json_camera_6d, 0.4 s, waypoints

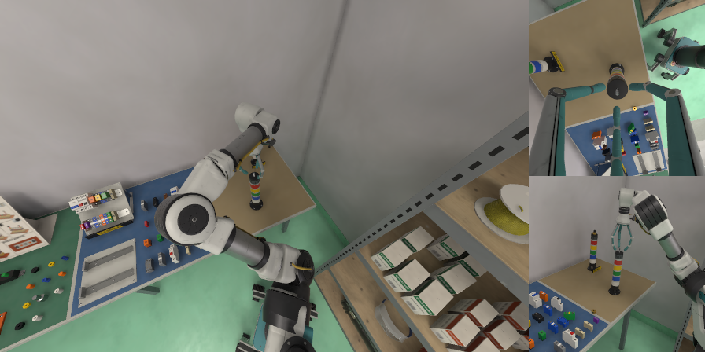R -48 -19 806, 0 60 80, -39 74 -55, 52, tips 0 -32 199, 28 17 199, -28 16 199. Base. Head -74 53. Camera 947, 0 -60 -80
{"arm": {"position": [-0.048, -0.019, 0.806], "rotation": [0.923, 0.307, -0.233, -0.385, 0.737, -0.555], "gripper": 0.052, "thumb": [0.000, -0.032, 0.199], "index": [0.028, 0.017, 0.199], "middle": [-0.028, 0.016, 0.199]}, "base": [0.000, 0.000, 0.000], "head": [-1.288, 0.923]}

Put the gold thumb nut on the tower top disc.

{"arm": {"position": [-0.099, -0.025, 0.783], "rotation": [0.955, 0.236, -0.177, -0.295, 0.762, -0.576], "gripper": 0.061, "thumb": [0.000, -0.037, 0.199], "index": [0.032, 0.019, 0.199], "middle": [-0.032, 0.018, 0.199]}, "base": [0.000, 0.000, 0.000], "head": [-1.287, 0.923]}
